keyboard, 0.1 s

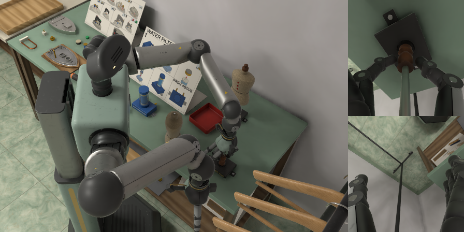R 108 1078 568, -1 100 1, -8 -1 100, 126, tips 0 -75 145, 23 74 147, 0 74 147, -23 74 147. L 271 1308 936, 0 100 0, 95 0 31, 30, tips 0 25 144, 23 -102 129, 0 -23 146, -23 -101 131. Base. Camera 1381, 3 74 67, 100 -4 0

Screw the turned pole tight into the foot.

L> q12
